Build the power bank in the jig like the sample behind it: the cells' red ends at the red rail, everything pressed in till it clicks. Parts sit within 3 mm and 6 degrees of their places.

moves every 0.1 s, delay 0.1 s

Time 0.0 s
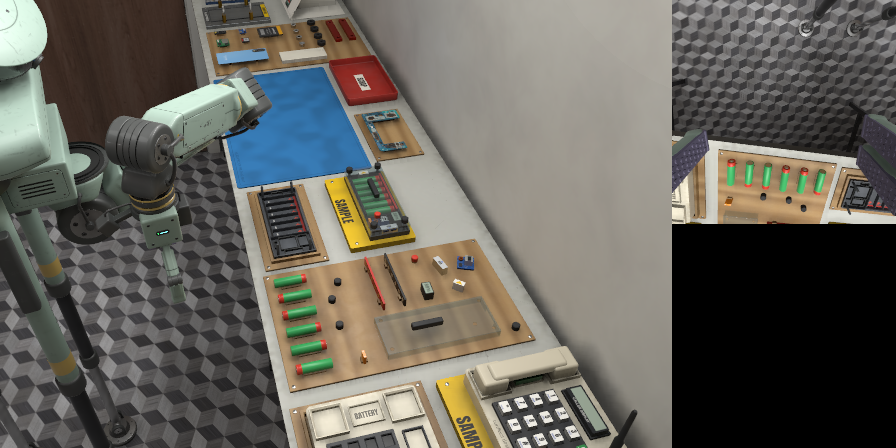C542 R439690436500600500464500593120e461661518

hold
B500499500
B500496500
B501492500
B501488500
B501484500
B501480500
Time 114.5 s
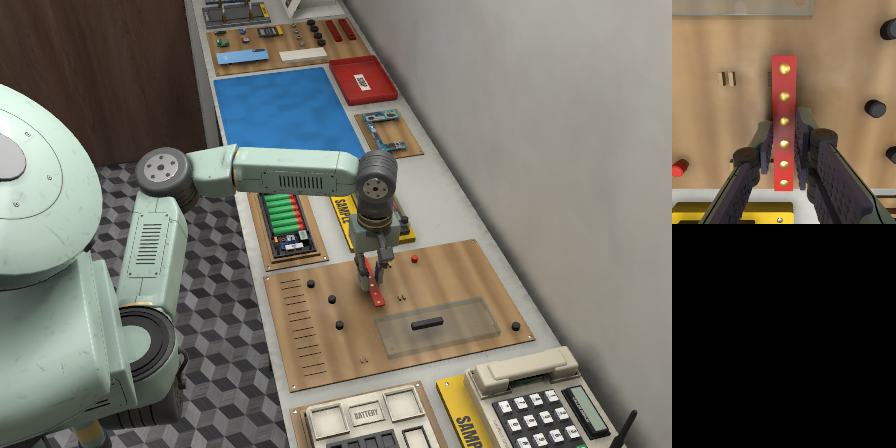C542 R523734474500600500403500477018e432678478

hold
hold
R499500500500500500516
R499501500
R499502500
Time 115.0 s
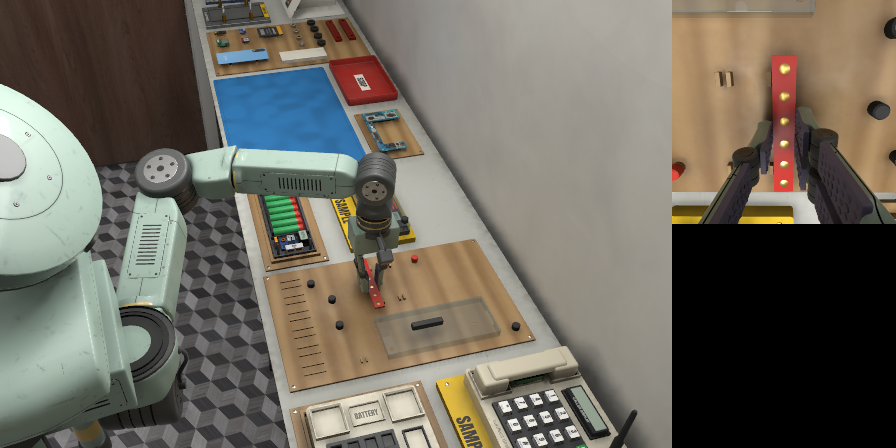C542 R522734475500600500403500477021e432678479

R500504500
R500504500
R501503500
R503503501
R506503501
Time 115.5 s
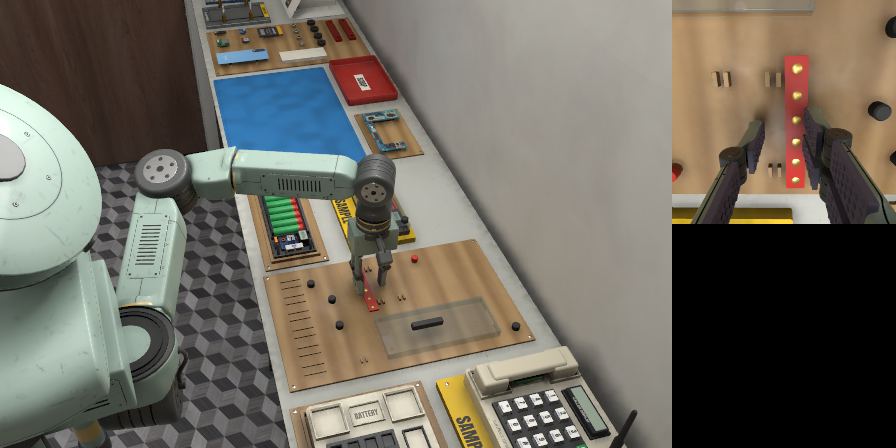C542 R522735475500600500403500477034e432679479

R506503501
R506503501
R506503501
hold
R504504501
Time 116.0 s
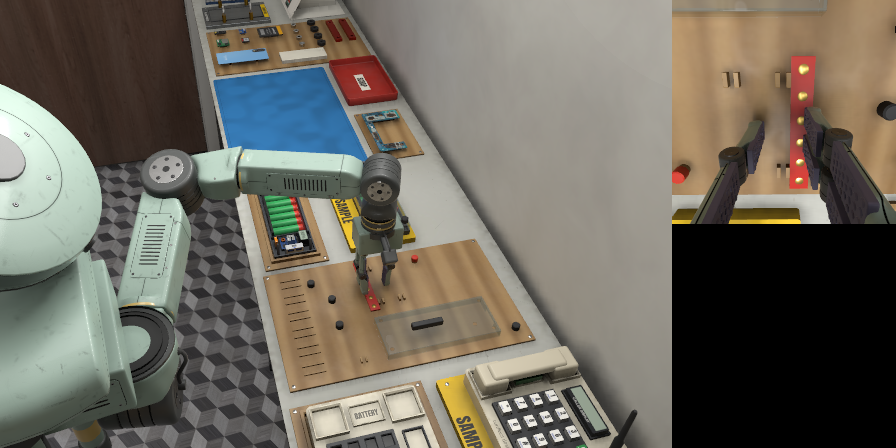C542 R524735475499600500403499477035e434679479

hold
R505503501
R505503501
R506503501
R504503501
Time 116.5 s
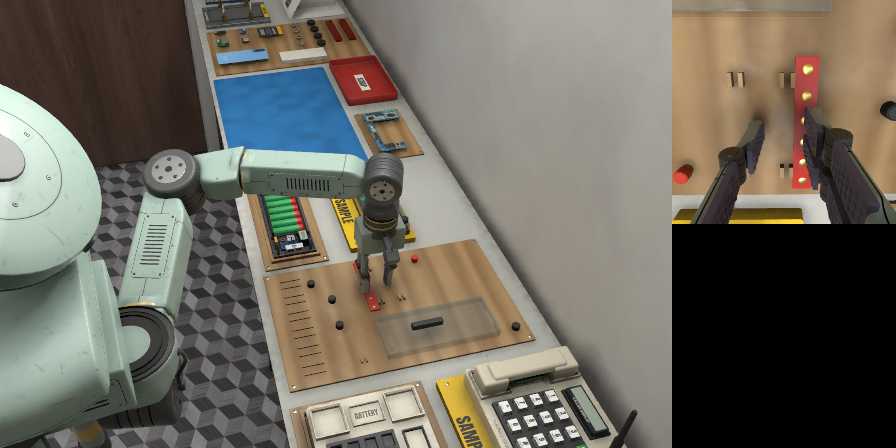C542 R525735475499600500403499477035e435679479

hold
R501504500
R498504500
R497503499
R497500499
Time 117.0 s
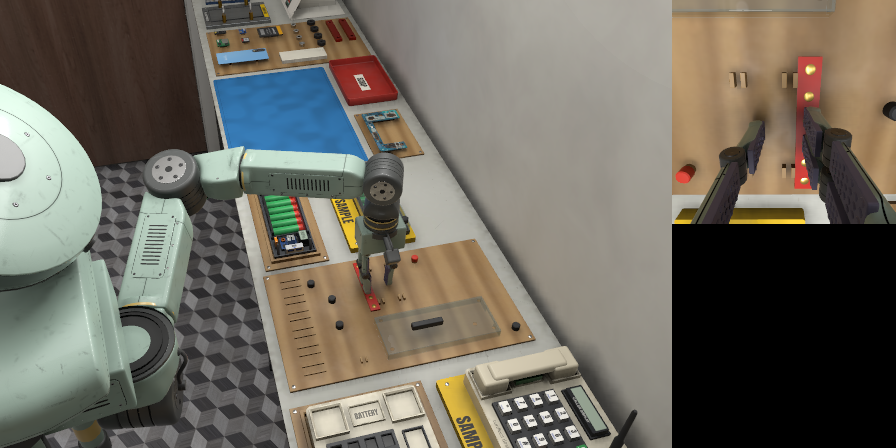C542 R525735475500600500403500477034e436679479

R498495499
R498488500
R497482500
R495482499
R493486498
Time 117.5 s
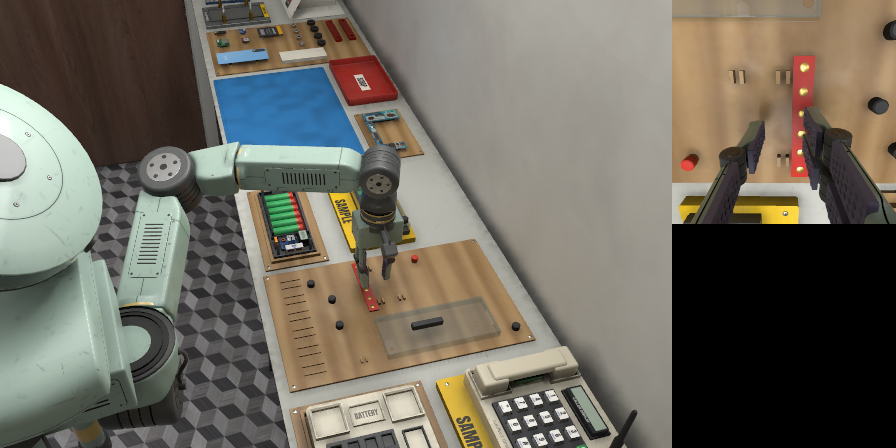C542 R524730475500600500403500477034e434677478

R494492498
hold
hold
hold
R496508500500500500495
R492515499
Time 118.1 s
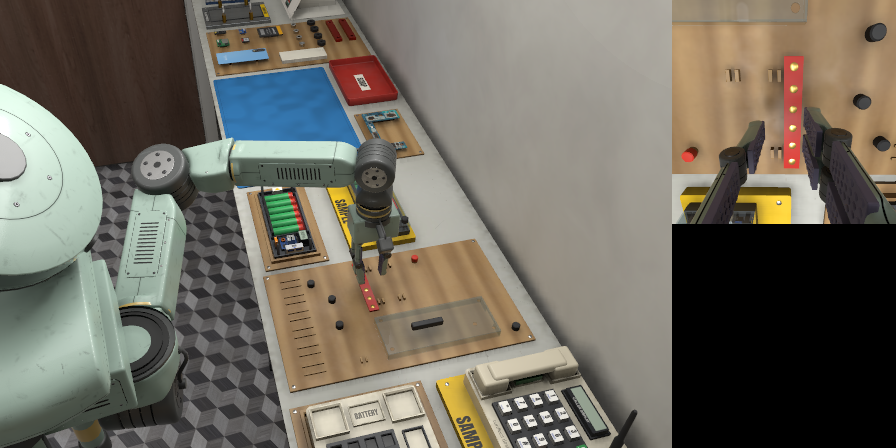C542 R522727474500600500403500477034e432675478

R493518499
R496516499
R498512500
R499509500
R500505500
